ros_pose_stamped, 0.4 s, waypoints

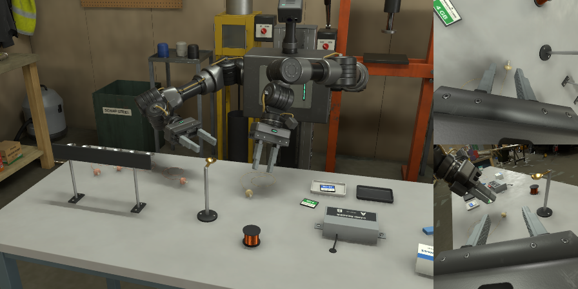R 723 -152 132, 44 87 -21, 90 -44 2, 61. L 740 29 88, 49 -9 -86, 47 -81 35, 36. Camera 1859 236 656, -88 -27 -40, -29 96 -2
right_pose: {position: {x: 0.7234, y: -0.1524, z: 0.1323}, orientation: {x: -0.658, y: -0.414, z: -0.538, w: 0.326}}
right_gripper: {position: 0.0607}
left_pose: {position: {x: 0.7397, y: 0.0285, z: 0.0876}, orientation: {x: 0.923, y: 0.282, z: 0.231, w: 0.120}}
left_gripper: {position: 0.0359}

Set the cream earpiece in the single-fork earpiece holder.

right_pose: {position: {x: 0.7432, y: -0.1411, z: 0.1173}, orientation: {x: -0.645, y: -0.435, z: -0.520, w: 0.354}}
left_pose: {position: {x: 0.7629, y: 0.0109, z: 0.0539}, orientation: {x: 0.921, y: 0.305, z: 0.214, w: 0.115}}
